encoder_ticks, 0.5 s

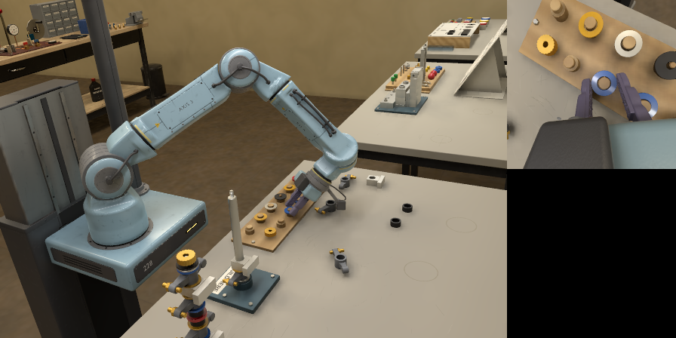R joints -52 58 -29 88 -14 98 129, 436 252 32, -52 -43 -74, -64 77 0, 33. Torso joints 541. Base. Camera 911 -698 666, -47 77 -43, 87 49 -9
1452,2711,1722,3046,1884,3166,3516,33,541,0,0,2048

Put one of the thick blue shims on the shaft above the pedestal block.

1452,2668,1715,3062,1847,3189,3487,25,541,0,0,2048
